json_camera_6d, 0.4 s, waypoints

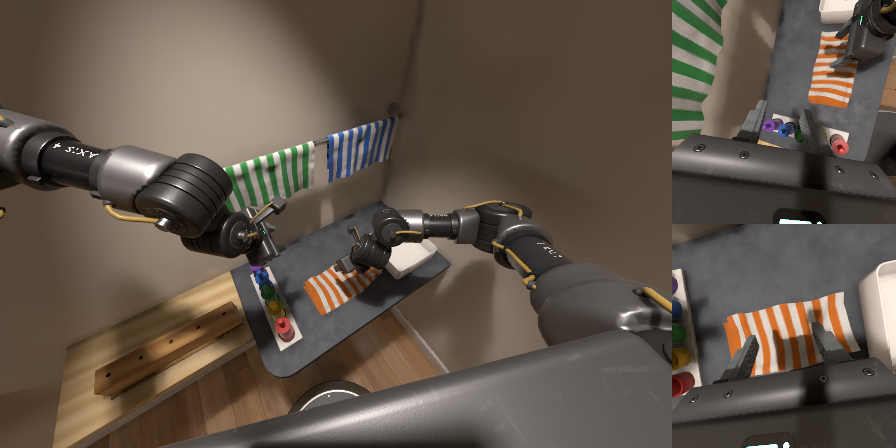R 37 129 754, -26 29 92, 83 -42 37, 72. L -148 37 548, 16 12 98, 48 86 -18, 45. Base. Head -11 49. Camera 772, 0 -66 -75
{"right": {"position": [0.037, 0.129, 0.754], "rotation": [-0.493, -0.861, 0.127, 0.829, -0.420, 0.368], "gripper": 0.072}, "left": {"position": [-0.148, 0.037, 0.548], "rotation": [0.861, -0.502, -0.077, 0.483, 0.857, -0.182], "gripper": 0.045}, "base": [0.000, 0.000, 0.000], "head": [-0.199, 0.851]}

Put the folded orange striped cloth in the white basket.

{"right": {"position": [0.035, 0.141, 0.768], "rotation": [-0.496, -0.859, 0.126, 0.827, -0.422, 0.371], "gripper": 0.072}, "left": {"position": [-0.148, 0.037, 0.548], "rotation": [0.861, -0.502, -0.077, 0.483, 0.856, -0.182], "gripper": 0.045}, "base": [0.000, 0.000, 0.000], "head": [-0.199, 0.851]}
